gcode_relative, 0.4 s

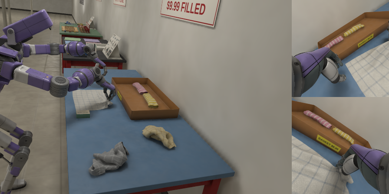R 688 -91 54, 5 5 -100, 100 -5 5, 0, tips 15 39 124, 22 50 126, 4 49 124, -12 47 121. L 668 213 122, -7 -13 -99, -99 14 5, 31, tips 15 -24 124, 21 -69 125, 4 -70 125, -13 -70 122. Base. Camera 371 -1569 694, 35 86 -37, 94 -32 12

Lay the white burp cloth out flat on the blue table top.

T1 G91 G1 X-3.3 Y1.1 Z19.9 A-0.3 B-1.3 C0.7 S0.1
T2 G91 G1 X0.0 Y0.0 Z0.0 A0.0 B0.0 C0.0 S31.2
